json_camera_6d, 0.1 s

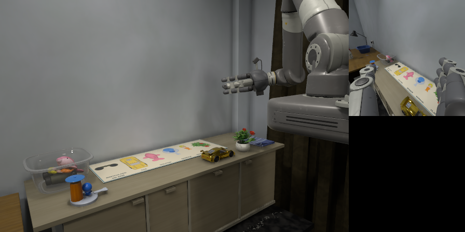R 241 -137 1109, -97 14 19, 17 -13 98, 152, tips 0 -92 176, 30 90 178, 0 90 178, -30 90 178. Base. Camera 421, -4 -98 -17
{"arm": {"position": [0.241, -0.137, 1.109], "rotation": [-0.165, -0.981, -0.100, 0.170, -0.128, 0.977], "gripper": 0.152, "thumb": [0.000, -0.092, 0.176], "index": [0.030, 0.090, 0.178], "middle": [0.000, 0.090, 0.178], "ring": [-0.030, 0.090, 0.178]}, "base": [0.000, 0.000, 0.000]}

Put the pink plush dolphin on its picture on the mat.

{"arm": {"position": [0.239, -0.136, 1.109], "rotation": [-0.166, -0.981, -0.100, 0.171, -0.128, 0.977], "gripper": 0.152, "thumb": [0.000, -0.092, 0.176], "index": [0.030, 0.090, 0.178], "middle": [0.000, 0.090, 0.178], "ring": [-0.030, 0.090, 0.178]}, "base": [0.004, 0.000, 0.103]}
